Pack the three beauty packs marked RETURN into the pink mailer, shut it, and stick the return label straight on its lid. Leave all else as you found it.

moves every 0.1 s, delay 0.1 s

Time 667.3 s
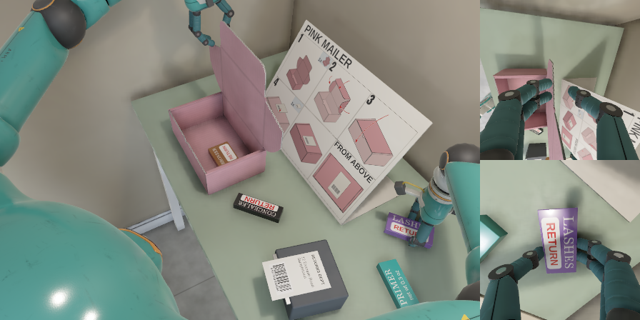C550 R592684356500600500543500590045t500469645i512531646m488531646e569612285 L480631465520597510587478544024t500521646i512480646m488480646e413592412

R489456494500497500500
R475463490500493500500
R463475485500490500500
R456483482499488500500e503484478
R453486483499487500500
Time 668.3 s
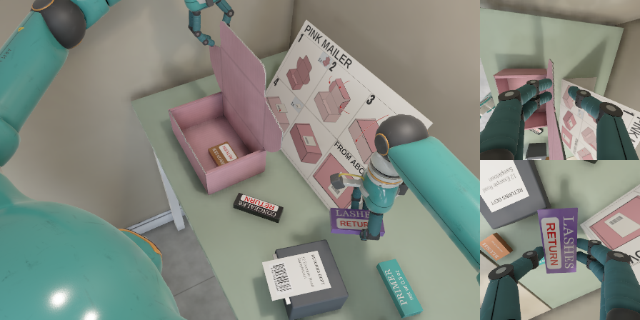C550 R550662349500600500507500600045t500469645i512531646m488531646e571601277 L480631465520597510587478544024t500521646i512480646m488480646e413592412

R452498520500489500500e493502535
R453498521500490500500e490501538
R453499521500490501500e487503540
R453499521500490501500
R453499521500490500500
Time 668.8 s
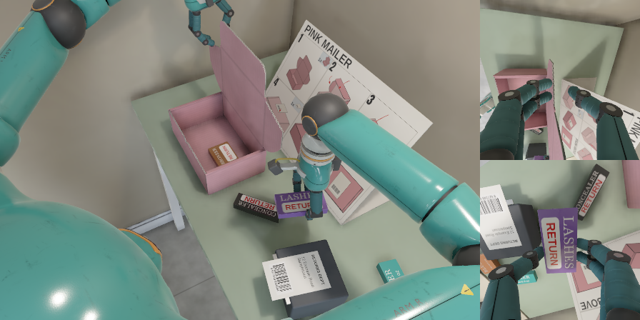C550 R523661361500600500487500599045t500469645i512531646m488531646e565603299 L480631465520597510587478544024t500521646i512480646m488480646e413592412

R454498523501490500500
R456499526501491501500
R461500532500491501500
R466500538500492500500
R473501543500493500500e465498537
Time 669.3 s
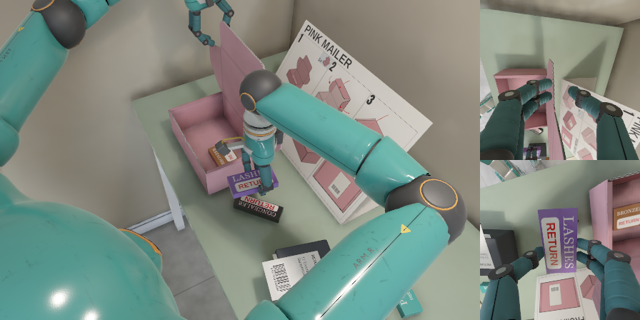C550 R501660378500600500470500595045t500469645i512531646m488531646e550605321 L480631465520597510587478544024t500521646i512480646m488480646e413592412

R478502547501494500500
R481502549501494500500
R483502549501494500500
R485502548501495501500
R486503545501496501500
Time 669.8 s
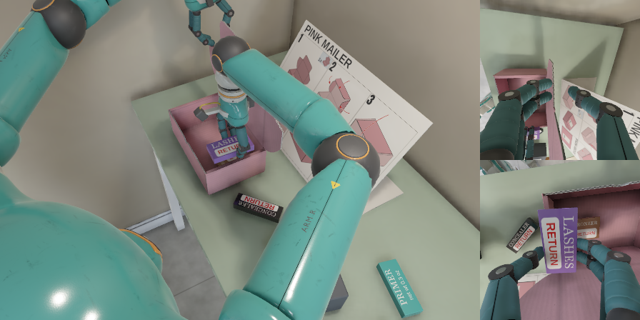C550 R491662404500600499459501591045t500469645i512531646m488531646e527605339 L480631465520597510587478544024t500521646i512480646m488480646e413592412

R488502536501496500500
R492501525
R497500513
R500500504
R501500501501499500500
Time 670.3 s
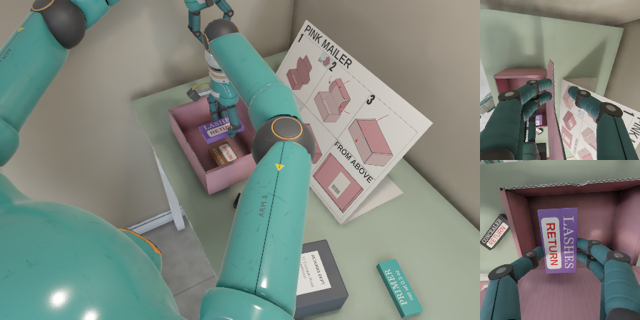C550 R487662415500600500456500590045t500469645i512531646m488531646e512605345 L480631465520597510587478544024t500521646i512480646m488480646e413592412

hold
hold
R499511499
R499523499
R499531499
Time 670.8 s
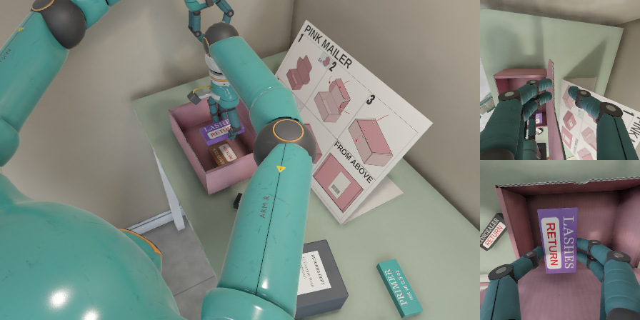C550 R487667415500600500455500589045t500469645i512531646m488531646e512608345 L480631465520597510587478544024t500521646i512480646m488480646e413592412

R500534500
R499530500e495513500
R499523500
R500517500
R500514500t500510498i500492498m500492498
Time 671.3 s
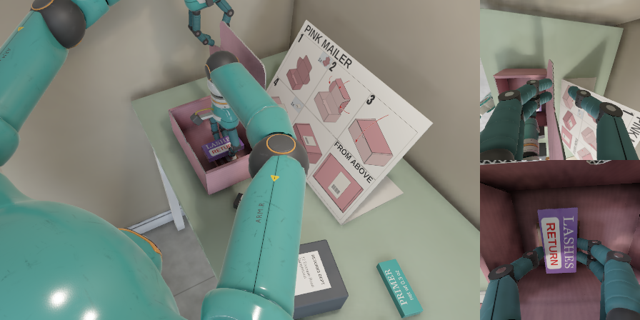C550 R486682415500600500455500589045t500469645i512531646m488531646e510615344 L480631465520597510587478544024t500521646i512480646m488480646e413592412

R501507501t500503500i500497500m500497500
R500502500t500499500i500501500m500501500
Rt500498500i500502500m500502500
Rt500497500i500503500m500504500
R501500500t500496500i500504500m500504500
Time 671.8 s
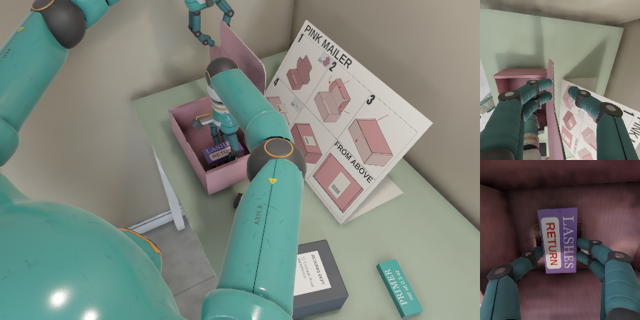C550 R486684415500600500455500589050t500466645i512533647m488533647e510616344 L480631465520597510587478544024t500521646i512480646m488480646e413592412

Rt500496500i500505500m500504500
Rm500503500
Rt500498500
Ri500501500
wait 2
R500486500
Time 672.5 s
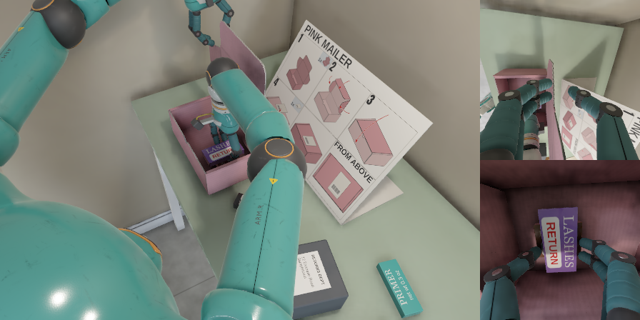C550 R487684415500600500455500589058t500462645i512537647m488537646e510616344 L480631465520597510587478544024t500521646i512480646m488480646e413592412

R500471500
R500458500
R500453498500501500500t500503500i500497500m500497500
R505462489500507500500t500504500e520477496
R510476479499513500500t500503500i500497500
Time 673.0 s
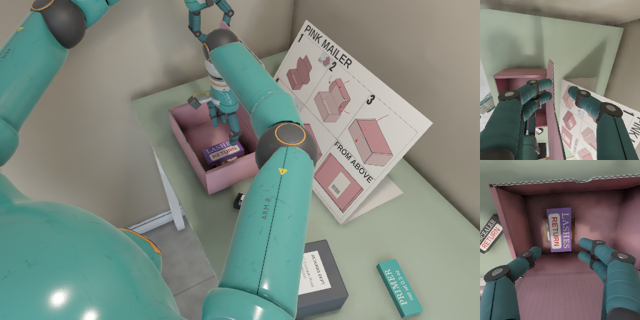C550 R487663413500600501459499591055t500464645i512536647m488535647e516605343 L480631465520597510587478544024t500521646i512480646m488480646e413592412

R513491473499516500500t500504500i500496500m500496500
R513501470500517500500t500500501i500499500m500499500
R514506470500518500500t500499500
R514507470499518500500m500501500
R514507470499518500500
